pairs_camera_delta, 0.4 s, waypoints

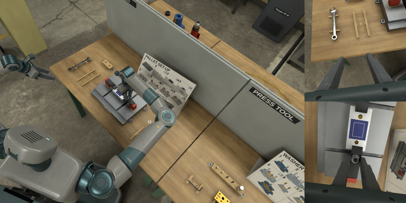R -168 -30 1300, -10 49 86, 70 -58 42, 26. L -676 -174 1248, 29 12 95, 70 65 -29, 60. Base. Camera 1239, 10 -50 -86

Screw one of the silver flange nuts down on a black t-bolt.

R: position x=-2 y=-2 z=+1 rotation rx=+0.0 ry=+0.0 rz=-0.1 | L: position x=+0 y=+0 z=+0 | base forward=+0 left=+0 turn_left=+0.0
